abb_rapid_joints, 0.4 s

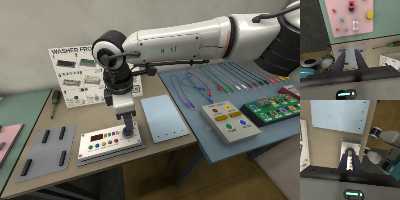R joints 107 -2 -99 87 -72 82 -22, 384 87 95, 0 0 -100, -95 -31 0, 16. L joints 136 98 -111 117 -84 114 -50, 300 468 147, 0 0 -100, 95 31 0, 38. Torso joints 277. Base. Camera 151 4 449, 71 3 -70, 4 -100 0
T_ROB_R: MoveAbsJ [107.1,-2.3,-98.6,86.7,-72.3,82.1,-21.7], vmax, fine, tool0;
T_ROB_R: g_MoveTo 15.8;
T_ROB_L: MoveAbsJ [136.2,97.7,-111.2,117.1,-83.5,114.4,-49.9], vmax, fine, tool0;
T_ROB_L: g_MoveTo 38.0;
Set_torso [276.8];
Set_base [0.0,0.0,0.0];

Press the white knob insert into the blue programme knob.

T_ROB_R: MoveAbsJ [106.5,-4.0,-98.8,86.1,-72.8,81.3,-20.6], vmax, fine, tool0;
T_ROB_R: g_MoveTo 0.4;
T_ROB_L: MoveAbsJ [136.3,97.8,-111.1,117.1,-83.5,114.4,-49.9], vmax, fine, tool0;
